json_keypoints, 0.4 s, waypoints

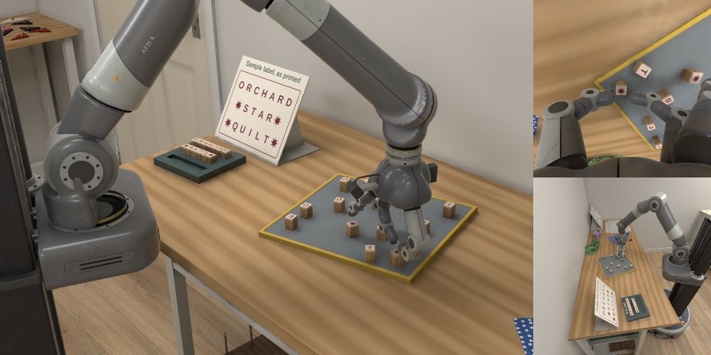R 570 -172 48, 0 5 -100, -4 100 5, 20, tips 0 -23 158, 30 125 157, 0 20 160, -30 124 157. Base. Camera 45 -1201 748, 24 87 -44, 95 -30 -5
{"arm": {"points": [570.2, -177.6, 168.0, 570.5, -192.2, 47.2, 568.8, -152.1, 49.0], "thumb": [0.0, -23.0, 157.6], "index": [30.3, 124.9, 156.6], "middle": [0.0, 20.4, 159.8], "ring": [-30.3, 124.5, 157.2]}, "base": [0.0, 0.0, 0.000]}

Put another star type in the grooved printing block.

{"arm": {"points": [569.1, -177.3, 157.2, 569.6, -188.1, 36.6, 568.3, -155.8, 38.0], "thumb": [0.0, -18.5, 157.6], "index": [30.3, 125.5, 156.4], "middle": [0.0, 15.9, 159.8], "ring": [-30.3, 124.5, 157.4]}, "base": [0.1, 0.1, 0.000]}
